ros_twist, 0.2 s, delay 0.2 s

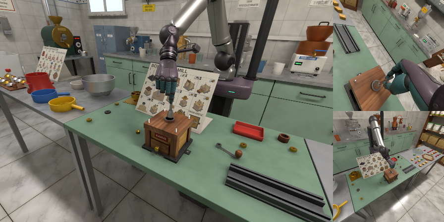R 562 -69 212, 2 2 -100, 87 49 3, 0, tips 15 37 124, 17 56 126, 6 44 65, -9 41 58, -20 39 53. Base. Camera 1019 174 419, -78 -44 -45, -51 86 4

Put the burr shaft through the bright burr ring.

twist: {linear: {x: 0.000, y: 0.002, z: -0.032}, angular: {x: 0.04, y: -0.02, z: -0.01}}
gripper: {position: 0.000}
thumb: {thumb_x: 0.000, thumb_y: 0.000, thumb_z: 0.000}
index: {index_x: 0.000, index_y: 0.000, index_z: 0.000}
middle: {middle_x: 0.000, middle_y: 0.000, middle_z: 0.000}
ring: {ring_x: 0.000, ring_y: 0.000, ring_z: 0.000}
little: {little_x: 0.000, little_y: 0.000, little_z: 0.000}
cmd_vel: {linear: {x: 0.000, y: 0.000}, angular: {z: 0.00}}
